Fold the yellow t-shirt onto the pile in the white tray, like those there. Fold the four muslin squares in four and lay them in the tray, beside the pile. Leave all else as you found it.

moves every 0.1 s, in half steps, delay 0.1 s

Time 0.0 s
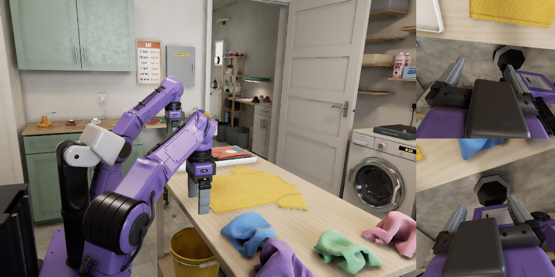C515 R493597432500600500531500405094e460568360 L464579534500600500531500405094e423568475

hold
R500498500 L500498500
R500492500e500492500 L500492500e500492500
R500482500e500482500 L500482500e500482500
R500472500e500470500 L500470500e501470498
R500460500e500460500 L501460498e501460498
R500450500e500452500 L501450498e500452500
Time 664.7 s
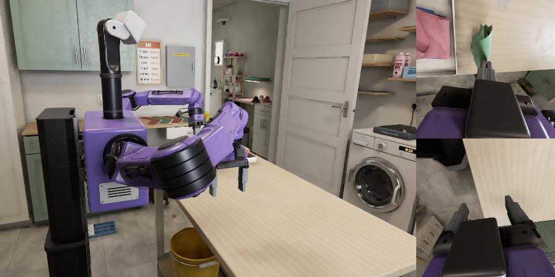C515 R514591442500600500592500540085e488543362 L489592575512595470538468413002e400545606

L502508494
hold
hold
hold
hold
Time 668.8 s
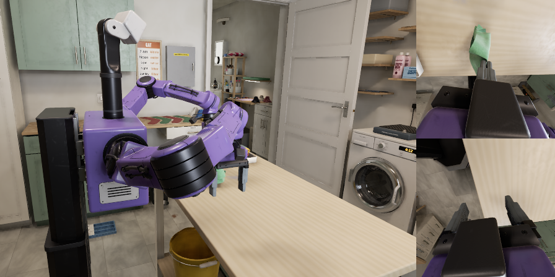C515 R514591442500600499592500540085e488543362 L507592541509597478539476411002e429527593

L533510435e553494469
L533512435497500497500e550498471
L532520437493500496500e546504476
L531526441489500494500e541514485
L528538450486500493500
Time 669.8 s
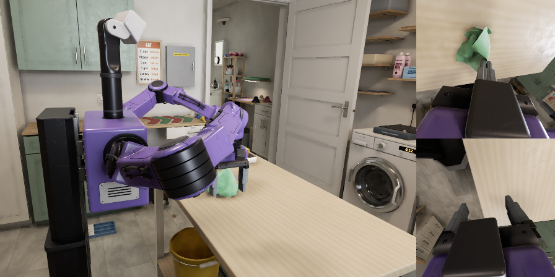C515 R514591441500600500592500540085e488543362 L515605526517591463536459416002e439535593

L478540552482500492500
L477536555485500495500
L476532557487500495500e442546539
L474530559489500496500e442546535
L473528560491500497500e443546531
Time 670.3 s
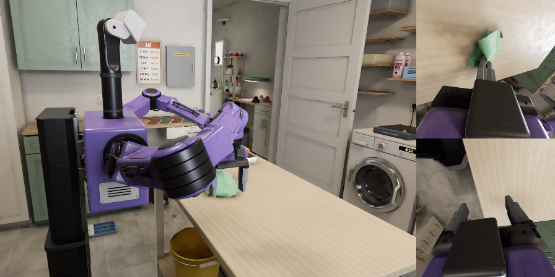C515 R514591441500600500592500540085e488543362 L511612537521586453534448421002e428544602

L473530560
L473530560496500499500
L473532560
L474534559502500501500
L474534559506500502500
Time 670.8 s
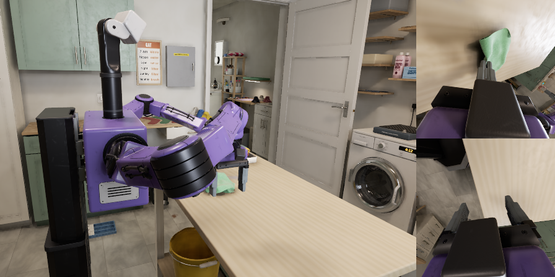C515 R514591442500600500592500540085e488543362 L505619549522584450534446423002e418551606

L476532553511500504500
L479528548514500507500
L483524537516500508500
L488518528514500507500
L494510517
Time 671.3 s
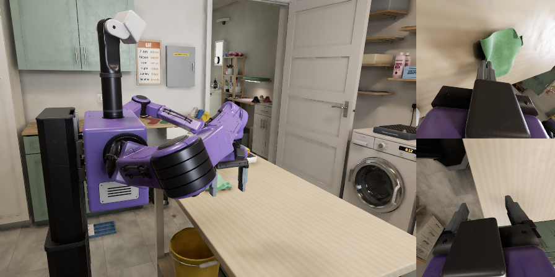C515 R514591442500600500592500540085e488543362 L501624558519588457535453419002e415552607

L497504509506500502500
L499502504
hold
hold
hold
L498508506511500506500
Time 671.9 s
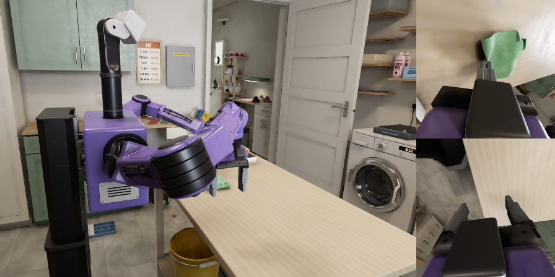C515 R514591442500600500592500540085e488543362 L501625559518590460536456417002e415551606

L495514509522500510514e523486493
L494516511530500512511e536478489
L494512511533500514517e541476486
L496506511535500514500
L494502513535498516518
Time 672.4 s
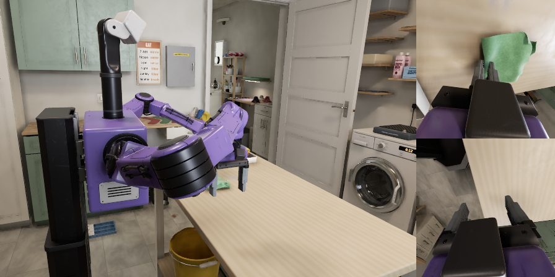C515 R514591442500600499592500540085e488543362 L500627561511596475538472412024e419548605

L494492513531500515500
L494482511526500511500
L496470511520500509500
L494458511514500507504
L491442520513500506500
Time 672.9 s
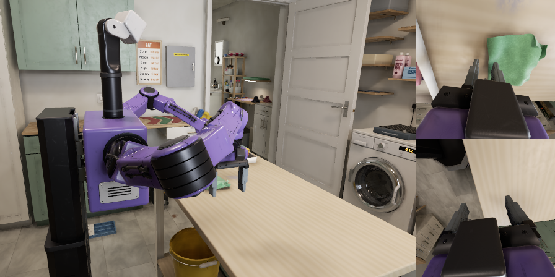C515 R514591442500600499592500540085e488543362 L499624563503600494540494408035e426540601

L486428533513500505500
L479426550e456482504
L472432564e443496512
L466442575e433510517
L463450583501500503500e433516517
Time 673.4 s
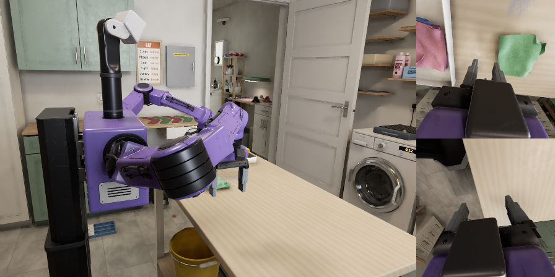C515 R514591441500600500592500540085e488543362 L496611572501600500540499408035e420536601

L460460586
L459466588
L461474590
L460482592
L461490595
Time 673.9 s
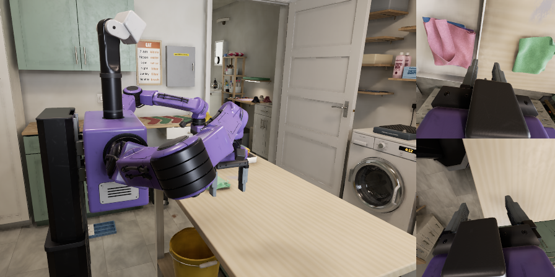C515 R514591441500600500592500540085e488543362 L487603591500600500540500408035e405542605

L465500596
L471506590
L477510579
L482514564
L488514547
